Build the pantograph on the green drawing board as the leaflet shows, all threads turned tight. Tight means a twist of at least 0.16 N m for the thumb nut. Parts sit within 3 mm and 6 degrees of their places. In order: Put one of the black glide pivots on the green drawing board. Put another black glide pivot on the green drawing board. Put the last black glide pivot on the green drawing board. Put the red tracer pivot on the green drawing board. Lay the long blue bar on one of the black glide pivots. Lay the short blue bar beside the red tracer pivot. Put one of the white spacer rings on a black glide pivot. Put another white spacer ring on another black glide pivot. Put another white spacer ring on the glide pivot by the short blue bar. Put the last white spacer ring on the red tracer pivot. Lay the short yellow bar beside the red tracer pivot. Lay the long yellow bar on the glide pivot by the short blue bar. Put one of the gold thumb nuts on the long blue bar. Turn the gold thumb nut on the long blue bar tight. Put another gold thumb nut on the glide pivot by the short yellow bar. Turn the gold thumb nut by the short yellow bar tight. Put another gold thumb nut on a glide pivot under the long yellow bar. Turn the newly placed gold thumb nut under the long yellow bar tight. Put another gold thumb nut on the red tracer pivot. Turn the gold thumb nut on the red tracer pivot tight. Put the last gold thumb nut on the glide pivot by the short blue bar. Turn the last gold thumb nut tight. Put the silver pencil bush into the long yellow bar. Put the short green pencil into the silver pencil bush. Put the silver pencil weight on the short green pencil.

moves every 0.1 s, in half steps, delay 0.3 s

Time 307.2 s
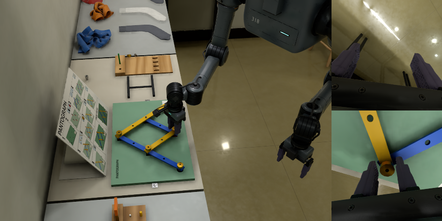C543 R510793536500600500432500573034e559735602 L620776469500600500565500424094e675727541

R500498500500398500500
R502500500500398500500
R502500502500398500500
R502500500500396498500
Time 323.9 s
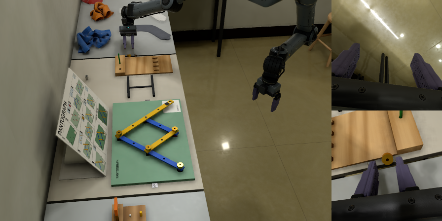C543 R445795705504566425400501496033e508718698 L612776560500600500565500424094e666727632

R500500502500502500500
hold
hold
hold
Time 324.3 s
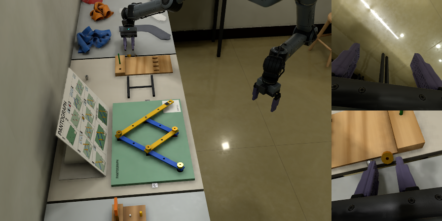C543 R446796705503566425400501496033e508717699 L612776560500600500565500424094e666727632

hold
R500500498
R500500496
hold
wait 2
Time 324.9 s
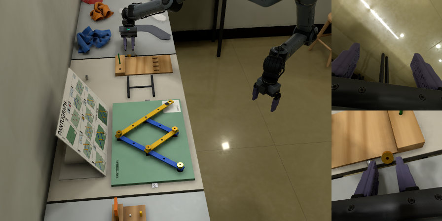C543 R446796705503566425400501497033e508718699 L612776560500600500565500424094e666727632

R499510490503490510496
R496520482504482518500
R497522478504484514500
R498520482503490510500
R500518484
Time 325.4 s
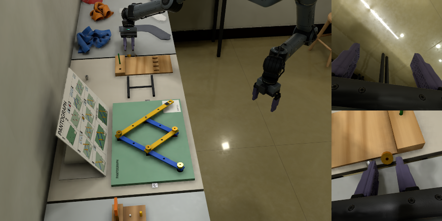C543 R445797704503567426400498494033e508718698 L612776561500600500565500424094e666727632

R501512488
R501506494
hold
hold
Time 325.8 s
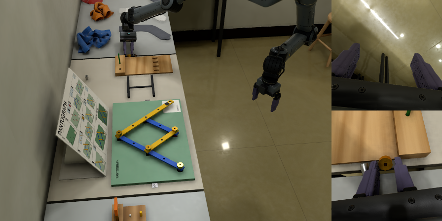C543 R445802699504569428402490485029e508718697 L612776560500600500565500424094e666727632

hold
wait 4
R502502498500500500470
hold
hold
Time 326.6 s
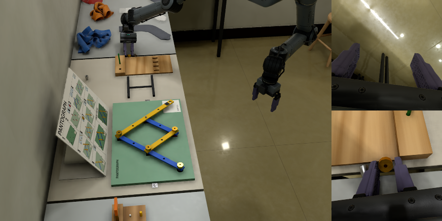C543 R445803699504569428402490485030e508718697 L612776560500600500565500424094e666727632

R500500500
hold
hold
hold
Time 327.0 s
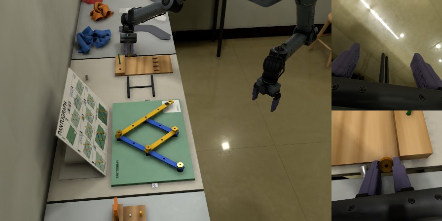C543 R445803699504569428402490486024e508718697 L612776560500600500565500424094e666727632

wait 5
R498494502 L500496500
R498482502e498482502 L500482500e500482500
R500466500e498464502 L500466500e500464500
R500458500e500456502 L500460500e500456500
R500464500e500460502 L500464500e500460500
R500476500e498472504 L500474500e498472500
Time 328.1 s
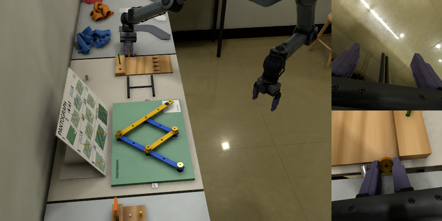C543 R445801699504569428402490485024e508716697 L612774560500600500565500424094e667725632

hold
hold
hold
hold
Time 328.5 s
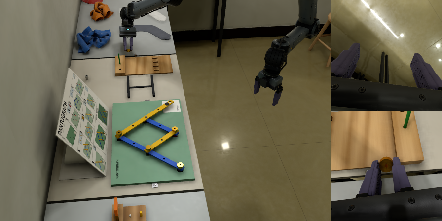C543 R445793699504569428402490485024e508708697 L612766560500600500565500424094e666717632

hold
hold
hold
hold
R500472500
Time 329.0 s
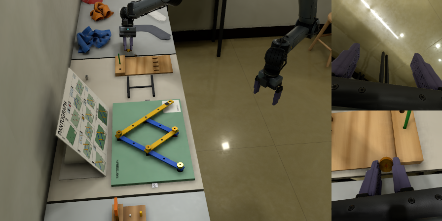C543 R445793699504569428402490485024e508708697 L612766560500600500565500424094e666717632

R499442494
R494424470500498500500
R489420445498496502500
R483444409499488512500
R484476381503478522500
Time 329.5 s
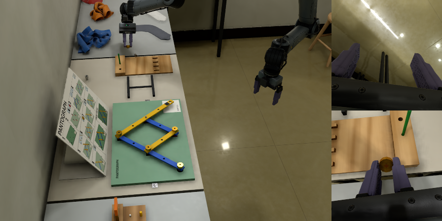C543 R445785698503569428402490486024e510709692 L612766560500600500565500424094e666717632

R492496370504466534500
R499500377505454544500
R507502394506448550500
R511500412506446552500
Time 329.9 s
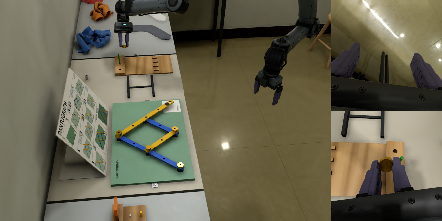C543 R442775676504571430406478473024e515709676 L612766560500600500565500424094e666717632

R517502425506444550500
R518502435508442549500
R521502443508442547500
R524502447508440547500
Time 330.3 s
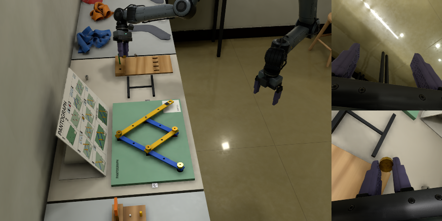C543 R444775654504576435439450438024e523709663 L612766560500600500565500424094e667717632

R522502453508440545500e532512498
R523500457507440543500e527512507
R526502463505438542500e527512507
R528502462505436542500
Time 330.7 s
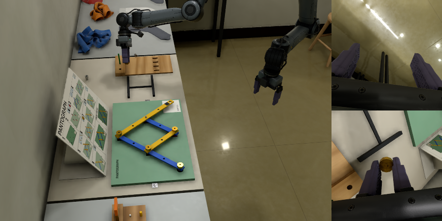C543 R449776641503581442494442419024e533711658 L612766560500600500565500424094e666717632

R528502464507436539500
R526502469509436537500
R527500471509436537500
R527500473508434535500
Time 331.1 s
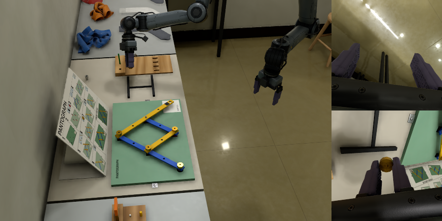C543 R455776632503585448551454427024e539714660 L612766560500600500565500424094e666717632

R529502472508432533500
R527502475508432533500
R527500477506432532500
R529500476508432529500
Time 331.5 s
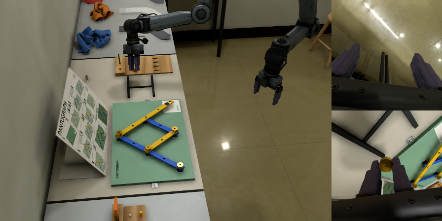C543 R461776625503590456590479462024e544717665 L612766560500600500565500424094e666717632

R529500476508432529500
R530502480507430527500
R530502482509430525500
R530502480509430525500
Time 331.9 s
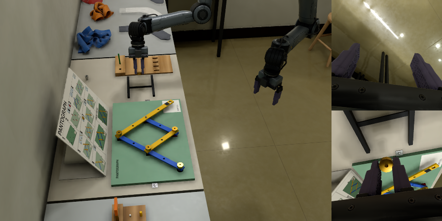C543 R467776620502593463599504514024e544720672 L612766560500600500565500424094e666717632

R530500480509428523500e488502516
R530500482509428521500
R530500482508428519500
R531500486510428519500
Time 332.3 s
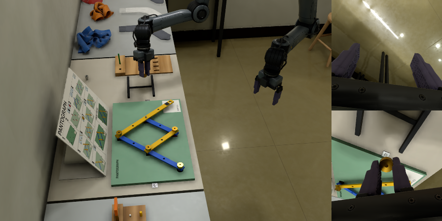C543 R474777616501595470574519565024e541721679 L612766560500600500565500424094e666717632

R531500486510428517500e498498496
R532500484510426515500e510500487
R536500484508426513500e514500486
R531500486510426513500e517502488
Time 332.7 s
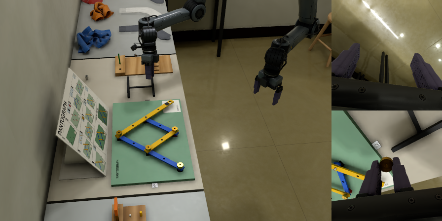C543 R481777612500598478524521595024e537721681 L612766560500600500565500424094e666717632

R531502488510426513500e514502486
R533502488509426511500e510500487
R533502488511426509500e511498489
R531504488511426507500e509498491
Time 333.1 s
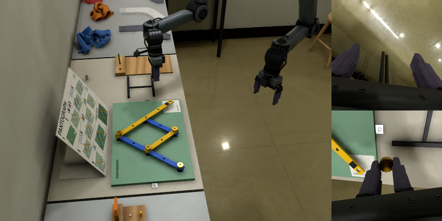C543 R488777609501599486466513593024e540720678 L612766561500600500565500424094e666717632

R531510490509428505500e503500494
R527514493508436503500e493498495
R519518494506452503500
R513520494504470502500
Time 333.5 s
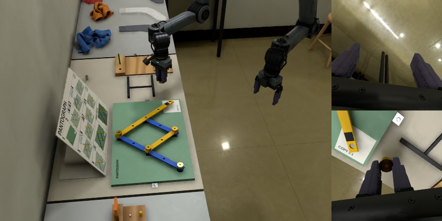C543 R496778606500600494420504560024e542720676 L612766560500600500565500424094e666717632

R506514499502484500500
hold
hold
hold
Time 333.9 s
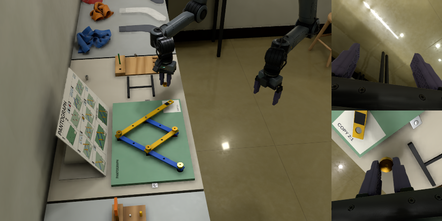C543 R500782605499600498405500531024e539720676 L612766560500600500565500424094e666717632

B503502500
B513505500
B525510500
B537515500
B547519500
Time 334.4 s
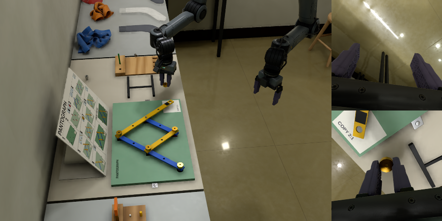C543 R500782605500600498405500530024e538720676 L612766560500600500565500424094e666717632

B553522500
B554523500
R500500498 L500500498 B552522499
B549519499
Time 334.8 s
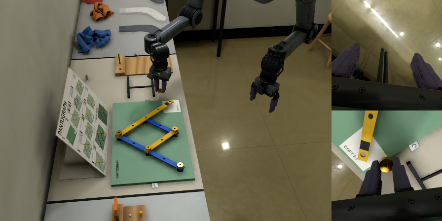C543 R492782590500600498405500530024e530720661 L605766546500600500565500424094e659717617

B541516500
B530512500
B518507500
hold
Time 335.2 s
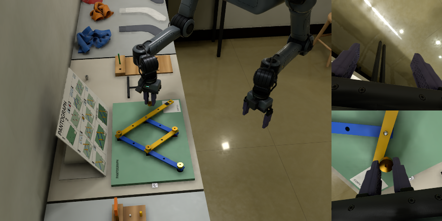C543 R481782567500600498405500530024e519719638 L593766522500600500565500424094e647717594

hold
hold
hold
hold
